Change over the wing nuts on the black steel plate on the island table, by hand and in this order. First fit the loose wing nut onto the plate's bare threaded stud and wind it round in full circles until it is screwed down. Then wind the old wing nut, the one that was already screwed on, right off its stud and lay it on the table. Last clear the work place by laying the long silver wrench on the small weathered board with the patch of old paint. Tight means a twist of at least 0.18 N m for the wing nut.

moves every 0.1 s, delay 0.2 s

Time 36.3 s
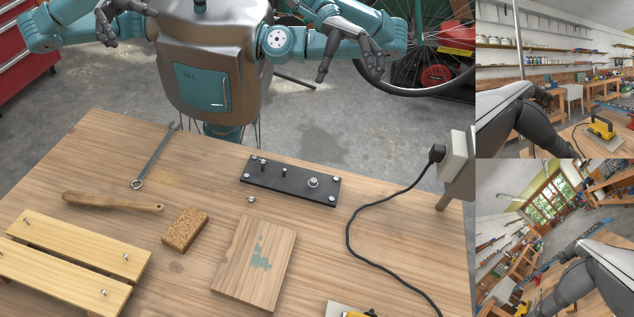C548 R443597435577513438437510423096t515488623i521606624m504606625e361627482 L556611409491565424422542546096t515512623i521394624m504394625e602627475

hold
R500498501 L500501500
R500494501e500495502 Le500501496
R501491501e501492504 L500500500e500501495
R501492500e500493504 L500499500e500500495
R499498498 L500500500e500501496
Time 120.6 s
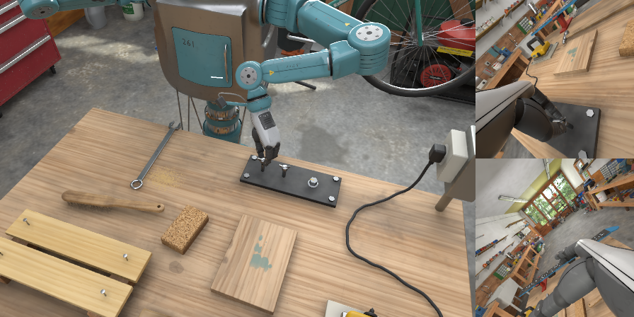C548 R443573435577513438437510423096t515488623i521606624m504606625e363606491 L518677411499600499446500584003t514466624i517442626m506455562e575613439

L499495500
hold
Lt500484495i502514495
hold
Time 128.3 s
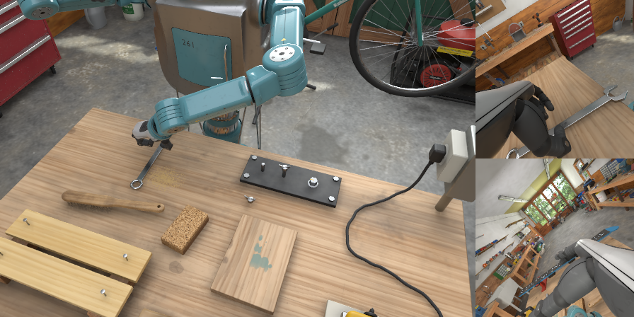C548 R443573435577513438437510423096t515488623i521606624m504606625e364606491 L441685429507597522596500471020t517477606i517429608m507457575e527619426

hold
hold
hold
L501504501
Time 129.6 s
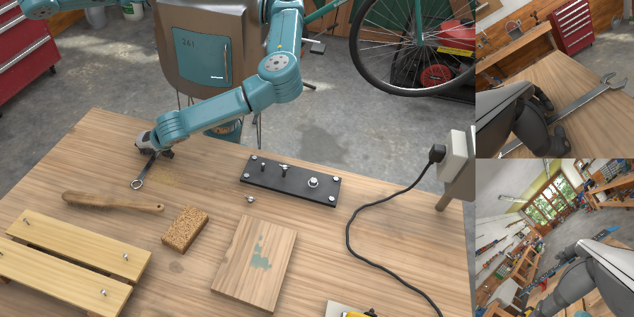C548 R443573435577513438437510423096t515488623i521606624m504606625e364606491 L441694430507597522596500471020t517478606i517429607m507457575e525625427

hold
Li500504501
Li500504501
Lt500498501i500505501
Lt500498500i500505500
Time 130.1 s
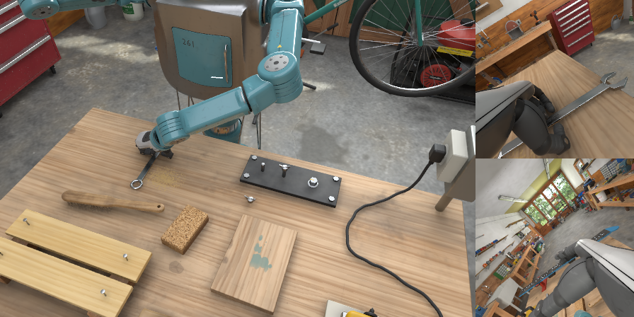C548 R443573435577513438437510423096t515488623i521606624m504606625e364606491 L441694429507597522596500471013t517474606i517434607m507457575e525625427

Lt501497500i501505500
Lt501496500i501505500
Lt500496500i500499500
Lt500499500i500501500
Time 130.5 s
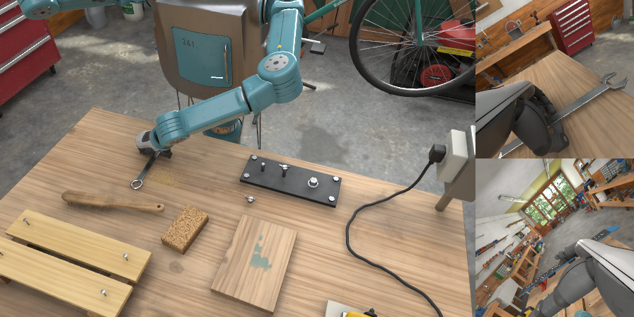C548 R443573435577513438437510423096t515488623i521606624m504606625e363606491 L441694429507597522596500471009t517472606i518438608m507457575e525625427

Lt500497499i501504498m500500498
Lt500494497i501509496m500500497
Lt501490495i502511494m500500497
Lm500500497
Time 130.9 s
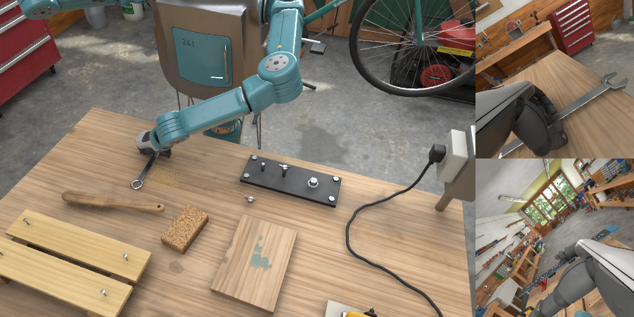C548 R443573435577513438437510423096t515488623i521606624m504606625e363606491 L441694429507597522596500471005t518469606i518440608m507457574e525625427

Lt501490496i502512495m500500497
Lm500500497
Lm500500497
hold
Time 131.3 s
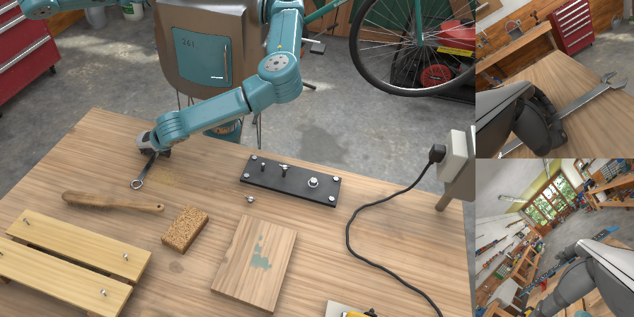C548 R443573435577513438437510423096t515488623i521606624m504606625e364606491 L441694429507597522596500471003t518467606i518441607m507457570e525625427

Lm500500497
hold
Lm500500497
L500501501
L500499501
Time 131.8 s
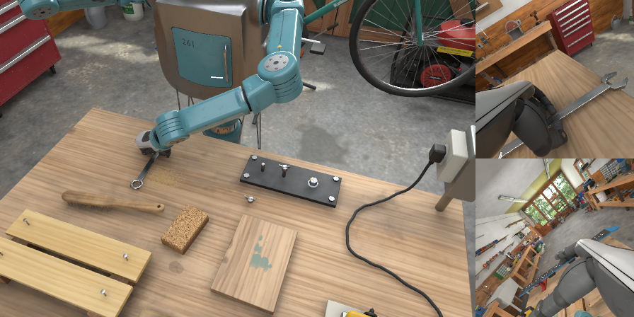C548 R443573435577513438437510423096t515488623i521606624m504606625e364606491 L441694429507597522596500471003t518467606i518441608m507457566e525625427

L500493500m500499499
L501483500t500492496i502510495
L500474500t500495497i501506497m500499499e503482498
L500469500t500496496i501504498m500499499e505479499
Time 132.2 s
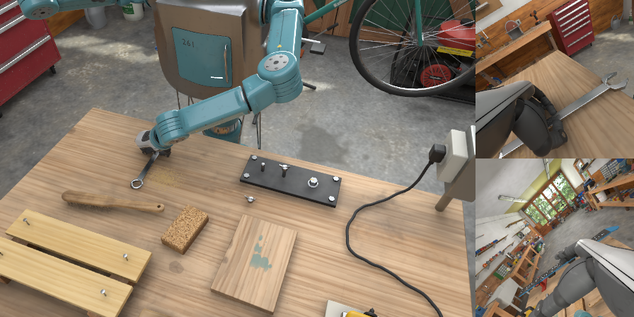C548 R443573435577513438437510423096t515488623i521606624m504606625e364606491 L441693430507597522596499471003t518467607i518442608m507456564e525624427

L500471500t500495496e503483499
L500477500t500494495i501505497e503487500
L500487500t500493495i501507497
Lt500492494i501508496
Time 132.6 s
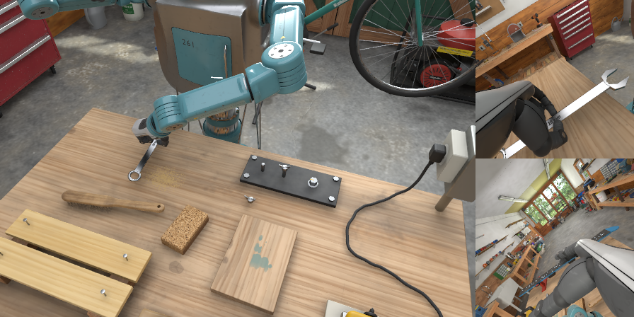C548 R443573435577513438437510423096t515488623i521606624m504606625e364606491 L441681430507597522596500471004t518468607i519442607m507455562e527617426

Lt501491494i502509496
Lt501489493i502510495
hold
L500499500
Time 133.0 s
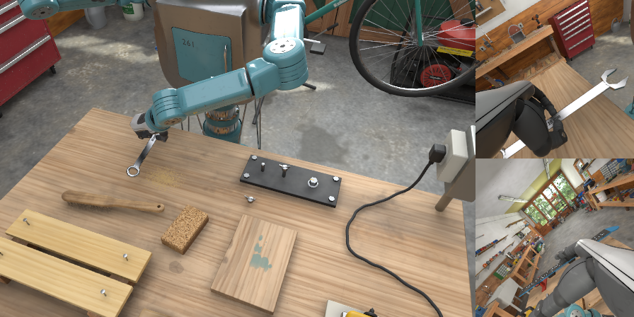C548 R443573435577513438437510423096t515488623i521606624m504606625e364606491 L441678429507597522596500471004t518468607i519443607m507455562e527615426

L501495499500499500500
L502491498500498500500
L504485495500495500500
L506480492500493500500
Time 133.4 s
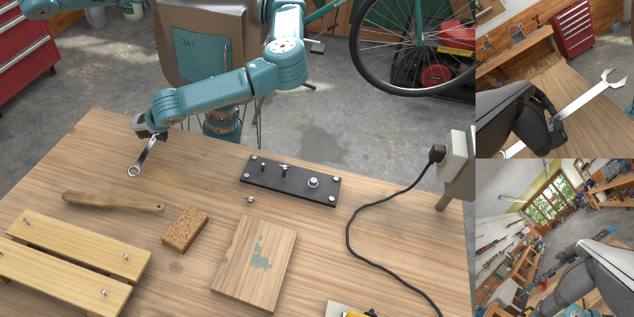C548 R443573435577513438437510423096t515488623i521606624m504606625e364606491 L441678429507597523596499472004t518468608i519443607m507455562e527615426

L511478486500489500500
L515479481500485500500e523481502
L519482477500480500500e526480503
L522486474500478500500e530482505
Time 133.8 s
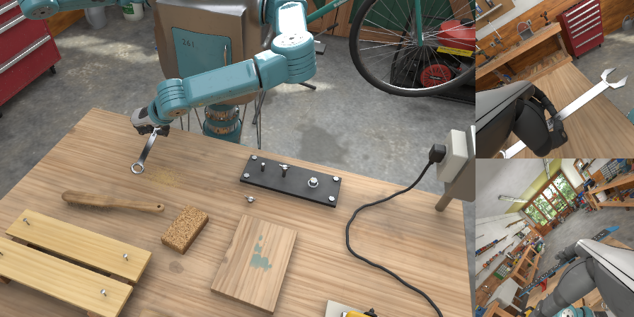C548 R443573435577513438437510423096t515488623i521606624m504606625e364606491 L444670426505597523598499482004t518468608i519443607m507455562e532610426

L523489472500477500500e528484506
L523490472500476500500t500489492i501508496e525483507
L523491472500476500500e522482508
L524494472500476500500e520483509
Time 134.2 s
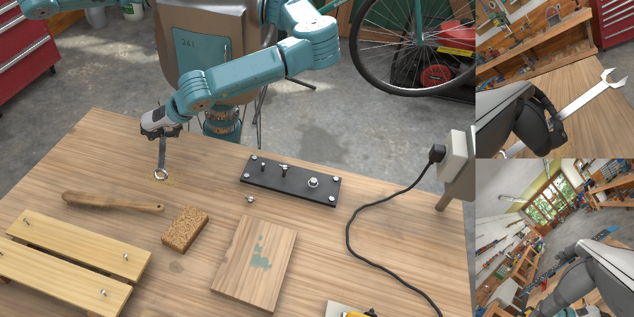C548 R443573435577513438437510423096t515488623i521606624m504606625e363606491 L453664415497597523599500513004t518468608i519443607m507455562e544602428

L524496471500476500500e516483509
L524498472500476500500e514487508
L524499471499476500500e514494506
L524498471499476500500e515499505
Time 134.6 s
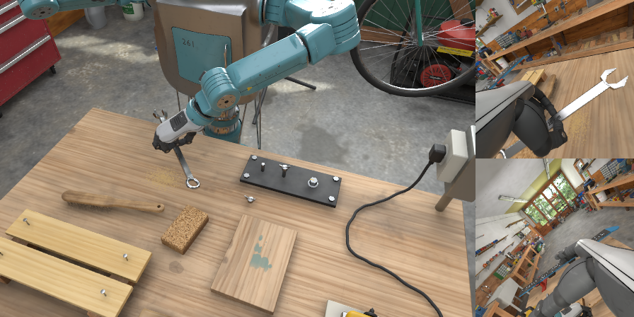C548 R443573435577513438437510423096t515488623i521606624m504606625e363606491 L462661403489597521588500547004t518468607i518443607m507455562e552595432

L524499473500476500500e513501504
L523500473500476500500e513506503
L523500472500476499500e512509502
L523500472500475499500e509509501
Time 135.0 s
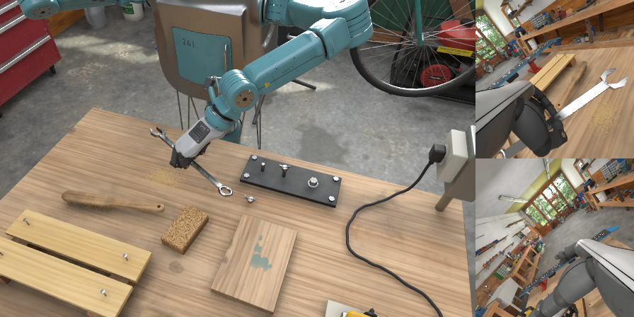C548 R443573435577513438437510423096t515488623i521606624m504606625e363606491 L471661393483597517570500571004t518467607i518443607m507455562e559594434

L524499471499475500500e506505501
L523499472499476500500
L523499472500476500500
L523500472500476500500
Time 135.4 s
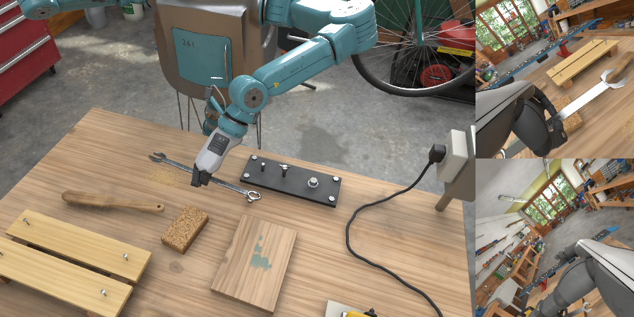C548 R443573435577513438437510423096t515488623i521606624m504606625e364606491 L482661379478597509537500593004t518467607i518443607m507455562e563597435

L523501472500476500500t501488491i502508497
L523504473500476500500
Re500500500 L522509473499476500500e491510494
L523515472499476499500
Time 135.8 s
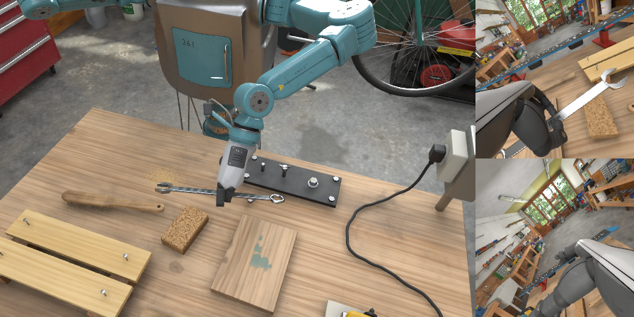C548 R443573435577513438437510423096t515488623i521606624m504606625e364606491 L492661367476597501502500600004t518467607i519443607m507455562e561598434

L523521472500475499500
L522524473500476500500
L520526476499479500500
L518527479499482500500
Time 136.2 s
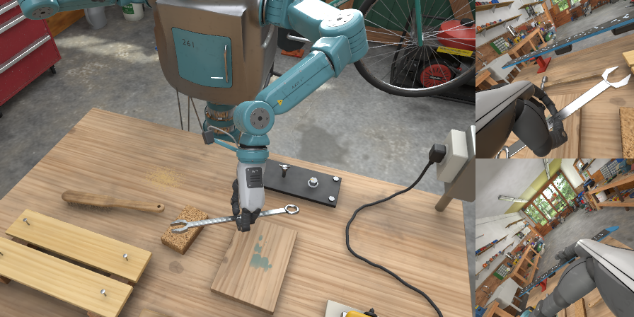C548 R443573435577514438437510423096t515488623i521606624m504606625e364606491 L502667355478597492467500594004t519467607i520442608m507455562e556603431

L513526485500486500500
L508525490500491499500
L503522495e488511497
L501519498499499500500e493508498
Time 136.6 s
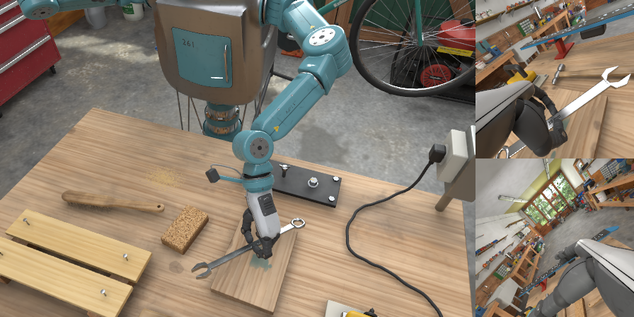C548 R443573435577514438437510423096t515488623i521606624m504606625e364606491 L509677346480597487445500583004t519467607i520442608m507455562e549610428

L500514500
L500510501
L499506500
L500504500
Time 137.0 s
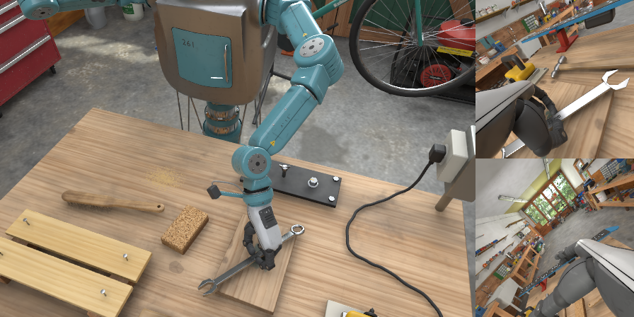C548 R443573435577513438437510423096t515488623i521606624m504606625e364606491 L511687344481597486440500580004t519467607i520442608m507455562e545615427

hold
L500503500
hold
Lt500490494i500511494
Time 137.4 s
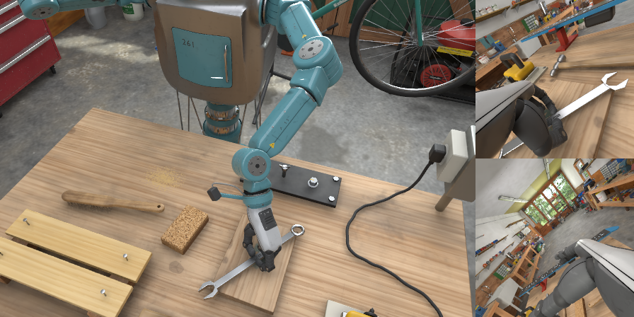C548 R443573435577513438437510423096t515488623i521606624m504606625e364606491 L511688344481597485440500580004t519466606i520440609m507455562e545615427

hold
L500500500500500500500
hold
hold
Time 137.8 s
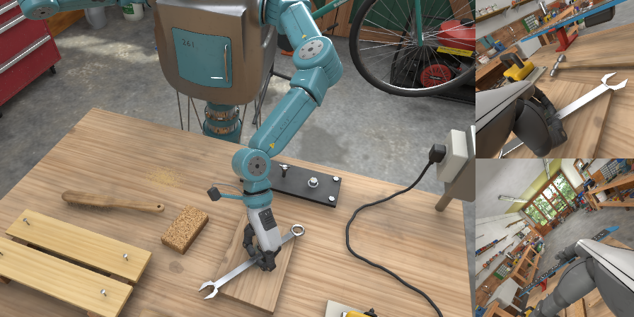C548 R443573435577513438437510423096t515488623i521606624m504606625e364606491 L511688344481597485440500580004t518466605i518440609m507455562e545615427

hold
L500500500
hold
hold
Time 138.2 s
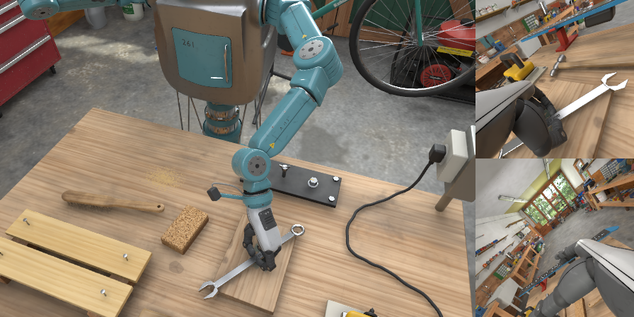C548 R443573435577513438437510423096t515488623i521606624m504606625e364606491 L511688344481597485440500580004t518466606i518440609m507455562e545615427

hold
Lt501493496i502508496
Lt500498499i500503499
Lt500501500i500499500
Lt500502500
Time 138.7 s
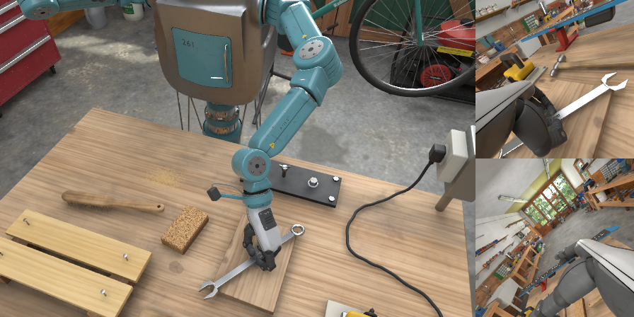C548 R443573435577513438437510423096t515488623i521606624m504606625e364606491 L511688344481597485440500580004t518466606i518440609m507455562e545615427

Lt500502500i500498500
Lt500503500i500498500
Lt500506501i499493499m500501502
Lt499505500m500501507
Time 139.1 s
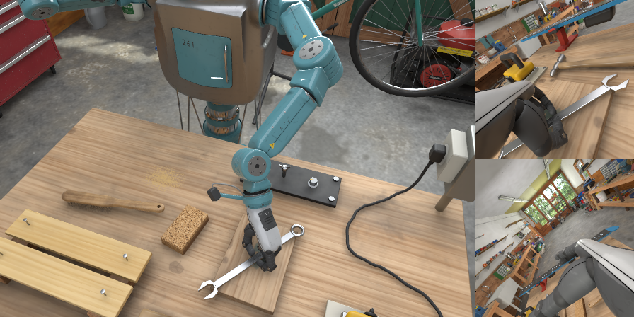C548 R443573435577513438437510423096t515488623i521606624m504606625e364606491 L511688344481597485440500580006t518468606i518439609m507455562e545615427

Lm500502507
Lm500501507
Lt500503501i500497500m500500505
Lt499508501i499492500
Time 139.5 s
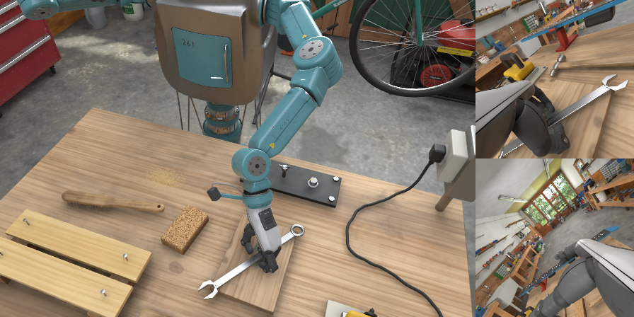C548 R443573435577513438437510423096t515488623i521606624m504606625e364606491 L511688344481597485440500580014t517474606i517432608m507456567e545615427

L500497500t499511502i499490501m500499502
L500490501
L500481503500500499500t499504501
L501472509499500498500
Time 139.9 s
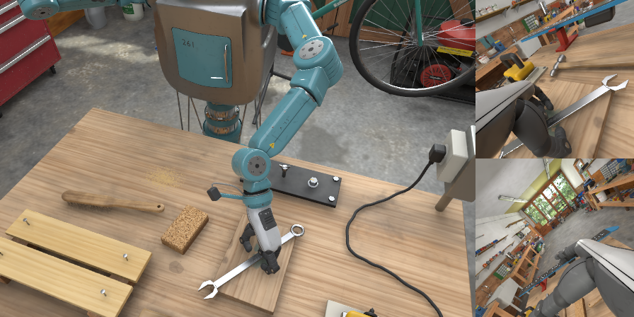C548 R443573435577513438437510423096t515488623i521606624m504606625e364606491 L511688344481597485440500580026t516481607i516424608m507456573e545615427

L502466518497500497500
L504463530494499495500e529478510
L505461539492499494500
L505461542492498493500
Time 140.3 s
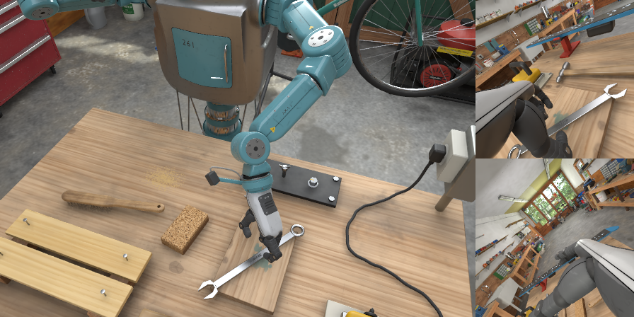C548 R443573435577513438437510423096t515488623i521606624m504606625e364606491 L511679347483597484440503580032t516485608i516421609m507456574e551608429

L505465540492498494500
L503475531494499495500
L502484519497500496500
L501493509
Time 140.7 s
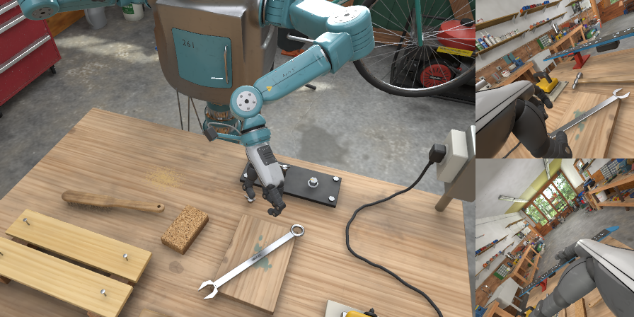C548 R443573435577513438437510423096t515488623i521606624m504606625e364606491 L513661364492595470439519577032t515485608i516421609m507456574e562600434

hold
L500500500500499500500
hold
hold
